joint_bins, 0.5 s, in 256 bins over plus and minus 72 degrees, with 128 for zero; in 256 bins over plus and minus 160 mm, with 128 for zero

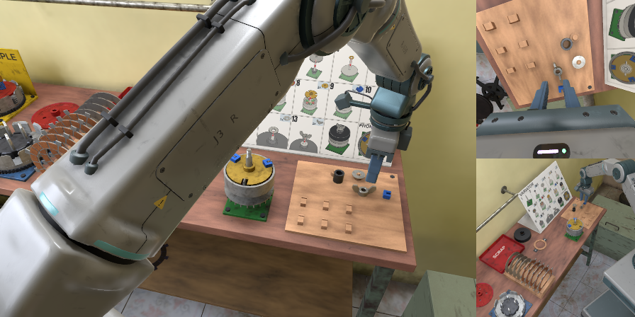R joints 12 56 1 73 -2 52 -111, 679 -121 73, -1 0 -100, 98 19 -1, 26. Torso joints 500. Camera 72 -212 578, 63 44 -64, 56 -83 -2

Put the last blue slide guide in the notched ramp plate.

133 137 129 114 127 132 121 60 128
